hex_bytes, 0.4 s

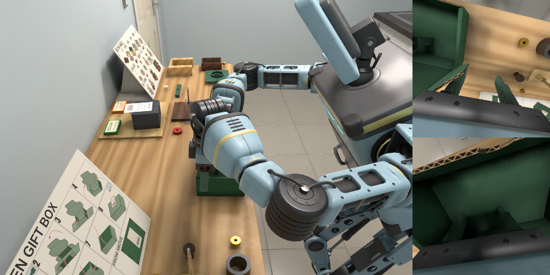R 7 714 899, -9 100 1, -9 0 -100, 70. L -28 597 688, -9 100 0, -5 0 -100, 64. Base. Camera 729, -2 56 83, 100 4 0

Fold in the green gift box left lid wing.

8008008008008008005E18DF6367C57FC4367F56A6800800800
